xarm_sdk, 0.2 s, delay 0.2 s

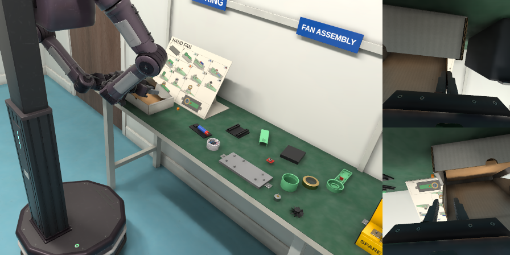R 419 -84 117, 91 -1 -41, 2 100 3, 34. L 442 97 99, 98 2 -18, -3 100 -2, 2. Base. Camera -482 -1191 829, 62 58 -53, 72 -69 9
right.set_servo_cartesian([419.1, -83.6, 117.4, 176.0, 65.6, 175.1])
right.set_gripper_position(264)
left.set_servo_cartesian([442.0, 97.0, 98.8, -172.8, 79.6, -171.5])
left.set_gripper_position(16)
base.move(0.0, 0.0, 0.0)

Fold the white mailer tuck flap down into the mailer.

right.set_servo_cartesian([362.3, -78.5, 156.9, 189.6, 62.4, 191.2])
left.set_servo_cartesian([441.0, 97.1, 99.2, -172.5, 79.9, -171.0])
left.set_gripper_position(0)
base.move(0.0, -0.1, 0.0)
